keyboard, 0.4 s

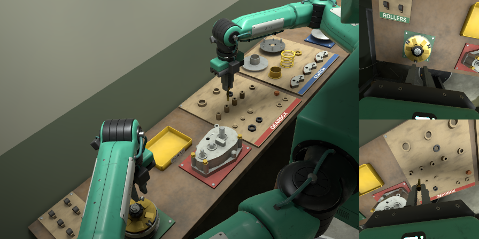R 95 734 967, 1 100 0, 82 -1 57, 12. L -177 705 512, 0 100 0, 66 0 75, 19. Base. Camera 880, -7 67 74, 99 10 0

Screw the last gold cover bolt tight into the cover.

R> a34 r6 s72 k1 q43 x12
